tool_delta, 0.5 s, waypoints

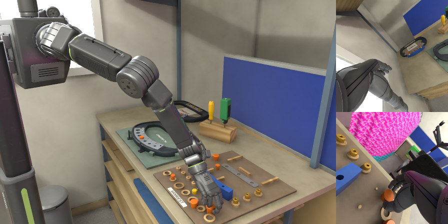R 127 573 701, 0 100 0, 57 0 -82, 33, tips 12 17 105, 20 63 106, 5 63 105, -9 34 56, -18 32 50. L -522 120 1528, 0 100 0, -74 0 -67, 81, tips 13 10 103, 18 -89 104, 3 -90 105, -11 -90 102, -24 -88 86. Base. Camera 609, -1 33 94, 100 2 0

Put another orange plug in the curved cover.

R500500500500500500478t500505500i500494500m500493500r500500500l500500500 L500500500 B500500500
